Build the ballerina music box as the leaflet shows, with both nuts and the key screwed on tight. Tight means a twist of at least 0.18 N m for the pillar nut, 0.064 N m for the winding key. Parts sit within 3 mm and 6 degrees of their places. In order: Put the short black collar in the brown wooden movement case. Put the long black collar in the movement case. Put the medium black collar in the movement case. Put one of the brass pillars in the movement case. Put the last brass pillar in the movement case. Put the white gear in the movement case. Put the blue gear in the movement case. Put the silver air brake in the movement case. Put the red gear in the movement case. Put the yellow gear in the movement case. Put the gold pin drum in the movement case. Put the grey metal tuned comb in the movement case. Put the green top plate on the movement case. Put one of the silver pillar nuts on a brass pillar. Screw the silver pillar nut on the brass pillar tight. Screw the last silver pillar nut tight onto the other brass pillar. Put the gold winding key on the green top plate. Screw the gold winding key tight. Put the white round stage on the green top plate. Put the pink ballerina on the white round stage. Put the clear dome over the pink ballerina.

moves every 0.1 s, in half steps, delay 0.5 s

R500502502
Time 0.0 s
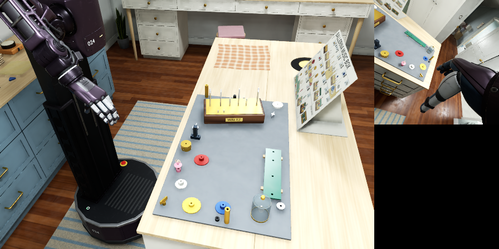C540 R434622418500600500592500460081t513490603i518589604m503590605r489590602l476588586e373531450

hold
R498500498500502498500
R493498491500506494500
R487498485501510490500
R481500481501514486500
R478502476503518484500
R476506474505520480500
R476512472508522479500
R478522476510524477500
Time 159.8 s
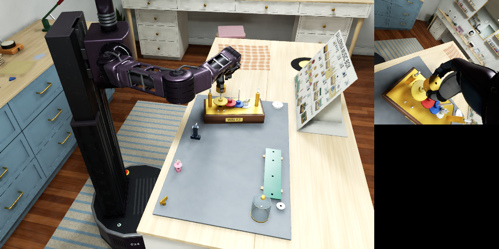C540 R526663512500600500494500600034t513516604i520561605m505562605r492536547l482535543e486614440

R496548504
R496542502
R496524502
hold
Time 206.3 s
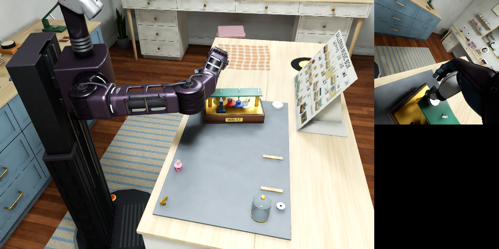C540 R510666519500600500469500595033t517516605i518561606m503561605r489561602l477563592e493621438

R514504479t495493501e499500480
R504504474t499492501
R494502475t501492501
R484502479t503493501
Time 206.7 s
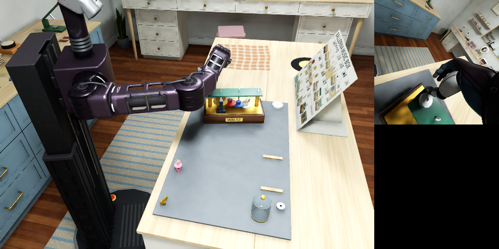C540 R514666521500600500469500595024t513525603i518561606m503561605r489561602l477563592e493622442

R475500486t506495501
R472500496t506498501
R471502506t506501500
R477502514t504503500
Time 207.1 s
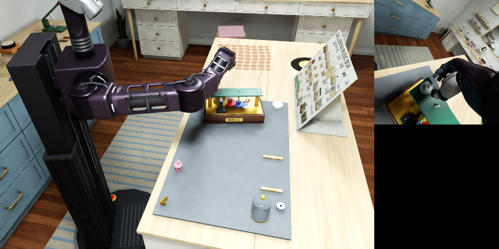C540 R517666516500600500469500595030t506519604i518561606m503561605r489561602l477563592e493621438

R482502523t502505500
R490502527t501505500
R500502526t499506500
R510502523t497505499
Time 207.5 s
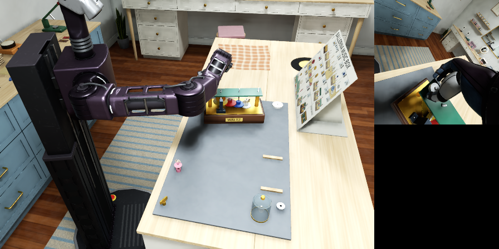C540 R512666514500600500469500595036t512512605i518561606m503561605r489561602l477563592e493621435

R517502517t495503499
R523502508t493501499
R524504498t492498500
R521504486t493495501
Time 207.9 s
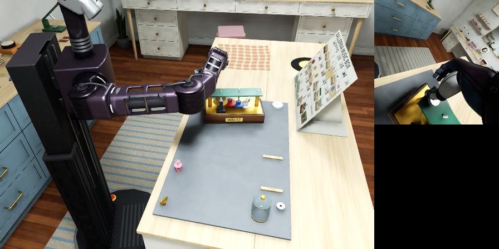C540 R510666519500600500469500595032t518517605i518561606m503561605r489561602l477563592e493621439

R514504479t494492501
R506504474t497490502
R494504473t500489502
R482504477t503490502
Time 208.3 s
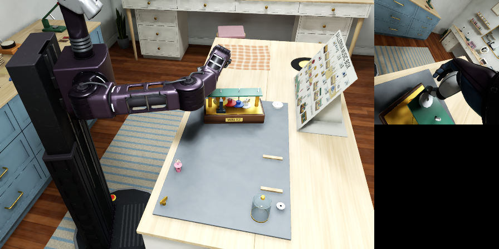C540 R514666521500600500469500595024t514525603i518561606m503561605r489561602l477563592e493622442

R475502484t505495501e500496472
R472500496t506498500
R473500506t504501500
R477502514t503503500
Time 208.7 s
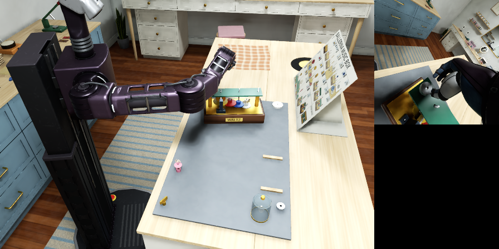C540 R517666516500600500469500595031t507518604i518561606m503561605r489561602l477563592e493622439

R482502521t501505500
R490502527t500506499
R500502526t499506499
R510502525t497507499
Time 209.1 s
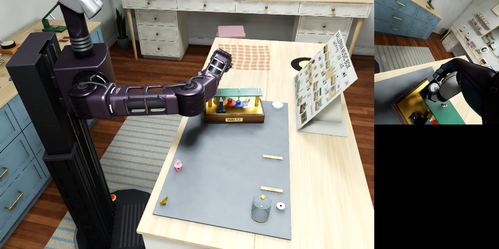C540 R512666514500600500469500595037t512512605i518561606m503561605r489561602l477563592e493621435

R517502517t495506499
R523502508t493503499
R526504498t492500500
R523504486t493496501
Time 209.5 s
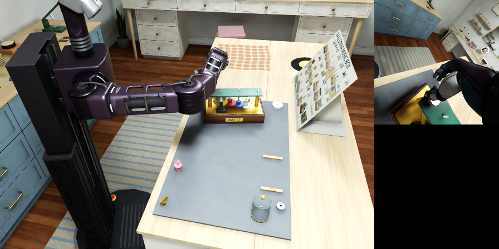C540 R510666518500600500469500595034t517515605i518561606m503561605r489561602l477563592e493621438

R514504479t495493501
R504504474t497491502
R496504470t500489502
R486504467t503489502
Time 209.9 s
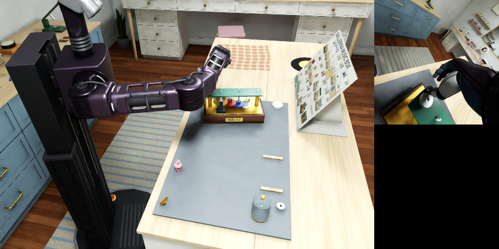C540 R514666521500600500469500595023t514525603i518561606m503561605r489561602l477563592e493622442

R484502471t506492501e499500464
R489502485t505498500
Rt503502500
Rt501504500
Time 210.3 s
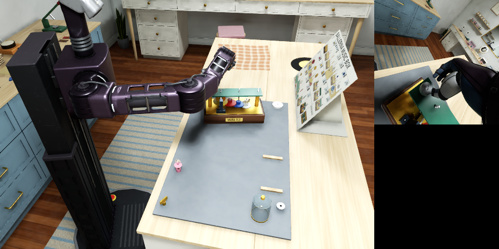C540 R517666516500600500469500595028t506521604i518561606m503561605r489561602l477563592e493622438

hold
hold
hold
hold
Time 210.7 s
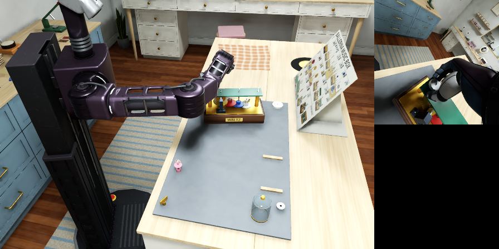C540 R515666512500600500469500595034t512515605i518561606m503561605r489561602l477563592e493622434

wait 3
R483500509
R473498518
R470500522
R476500524
R484500527t501506499
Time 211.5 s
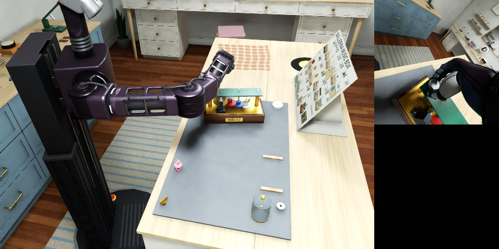C540 R515667512500600500469500595031t512518605i518561606m503561605r489561602l477563592e493622434

R494500530t500508499
R506502529
R514502523t497507499
R523502512t494505499
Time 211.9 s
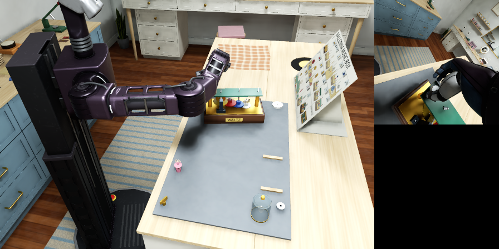C540 R511666515500600500469500595036t513512605i518561606m503561605r489561602l477563592e493621435

R526502502t493501499
R521504492t495498500
R515504483t497494501
R506502478t499493501
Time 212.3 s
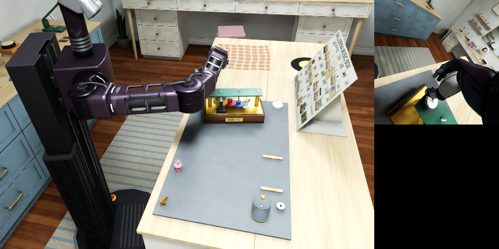C540 R511666520500600500469500595028t517521604i518561606m503561605r489561602l477563592e493621441

R498502476t501491502
R486502477t503490502
R477502480t505491502e498494468
R471502490t507494501
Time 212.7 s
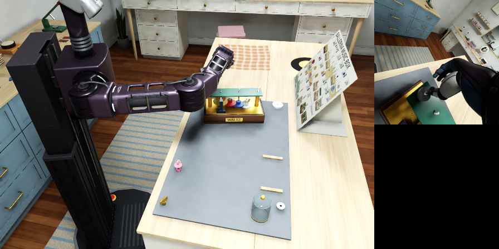C540 R516666519500600500469500595023t509526603i518561606m503561605r489561602l477563592e493623441

R470500502t508499500
R475500512t505501500
R480502521t501503500
R486502525t499504500
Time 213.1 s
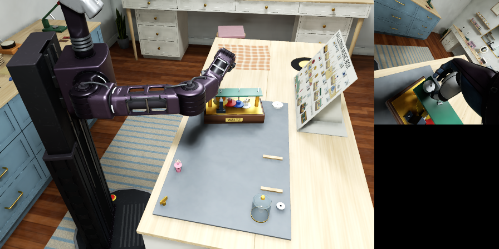C540 R515667514500600500469500595034t507515604i518561606m503561605r489561602l477563592e493622436

R494502528t497505500
R506502525t497505500
R514502521t495505499
R523502512t493504499
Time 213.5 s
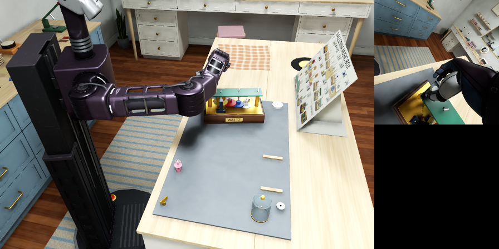C540 R511666516500600500469500595035t515513605i518561606m503561605r489561602l477563592e493621436

R526504502t492501499
R523504490t492497500
R517504481t494494501
R508504477t497492501
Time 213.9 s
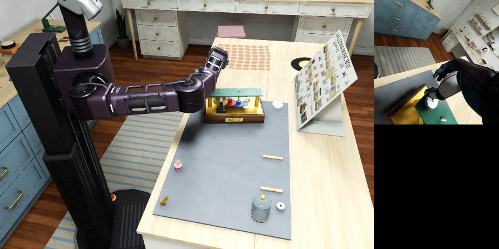C540 R511666520500600500469500595029t518520605i518561606m503561605r489561602l477563592e493621441

R498504474t500490502
R488502475t503491501
R479500482t505494501
R473500492t505498500
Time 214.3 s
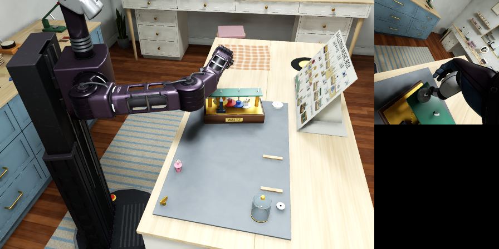C540 R516666520500600500469500595023t509525603i518561606m503561605r489561602l477563592e493622442

R472502502t505501500e499494484
R475502512e499498490
R478500520t503504500e500502500
R486502525t501505500e501502510
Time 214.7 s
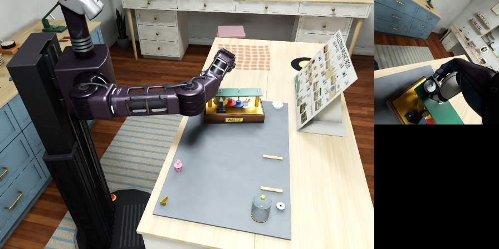C540 R515667514500600500469500595035t508514605i518561606m503561605r489561602l477563592e493622436

R496502526t500506500e501504514
R506500525e501512514
R514502521t497504500e501514516
R521502512t494503499e501510512
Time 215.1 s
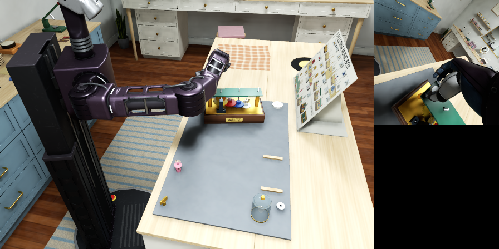C540 R511666516500600500469500595036t514513605i518561606m503561605r489561602l477563592e493621436

R526502502t493500499
R523502490t492497500
R517504481t493493501
R508504477t497492501
